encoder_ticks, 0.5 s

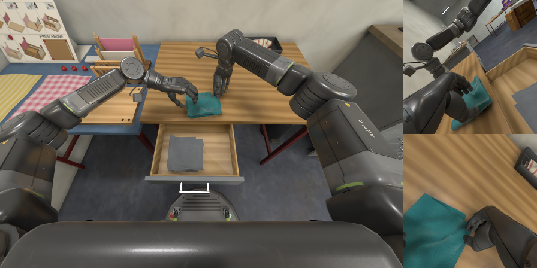R joints 86 16 -80 61 73 -84 45, 594 -73 823, -47 3 -88, 88 0 -47, 12, tips 15 33 124, 21 60 125, 4 61 125, -12 61 122, -27 63 109. L joints 71 41 -68 90 116 -54 -56, 503 56 860, 2 -35 -93, -3 93 -35, 40, tips 15 -19 124, 21 -74 125, 4 -74 125, -13 -75 122, -28 -77 109. Torso joints 219. Base. Head 0 54. Camera 120 1 1288, 49 0 -87, 0 -100 0
3031,2225,1137,2738,2875,1096,2565,12,15,33,124,21,60,125,4,61,125,-12,61,122,-27,63,109,2859,2512,1272,3074,3363,1429,1407,40,15,-19,124,21,-74,125,4,-74,125,-13,-75,122,-28,-77,109,219,0,0,2048,2048,2666

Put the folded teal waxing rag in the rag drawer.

3029,2224,1136,2737,2875,1097,2565,15,15,33,124,22,67,127,4,61,125,-12,61,122,-27,63,109,2847,2517,1271,3086,3359,1437,1405,34,15,-22,124,21,-73,125,3,-74,125,-13,-73,122,-28,-74,109,219,0,0,2048,2048,2666
